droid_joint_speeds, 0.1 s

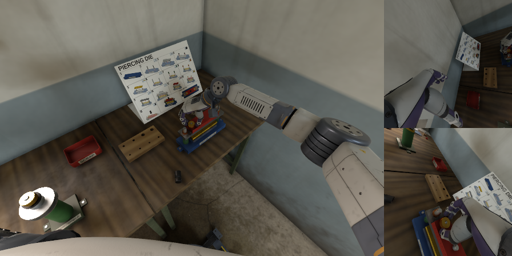R joints 70 11 -80 67 91 -56 -39, 585 86 988, 2 2 -100, 7 100 2, 31, tips 15 24 124, 24 70 126, 7 70 125, -10 40 64, -21 39 59. L joints -1 86 57 103 92 -110 11, 358 515 1380, 0 0 -100, -100 0 0, 96, tips 15 12 123, 21 -106 124, 4 -106 125, -13 -107 122, -28 -104 102. Torso joints 812. Base. Head 9 51. Camera 126 12 1519, 63 10 -77, 15 -99 0

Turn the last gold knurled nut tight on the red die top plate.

[0.03, -0.02, -0.02, 0.01, -0.05, 0.00, 0.04, 0.67, 0.000, 0.000, 0.000, 0.000, 0.000, 0.000, 0.000, 0.000, 0.000, 0.000, 0.000, 0.000, 0.000, 0.000, 0.000, 0.00, 0.00, 0.00, -0.01, 0.00, 0.00, -0.01, 0.00, 0.000, 0.000, 0.000, 0.000, 0.000, 0.000, 0.000, 0.000, 0.000, 0.000, 0.000, 0.000, 0.000, 0.000, 0.000, 0.000, 0.000, 0.000, 0.00, 0.00, 0.00]
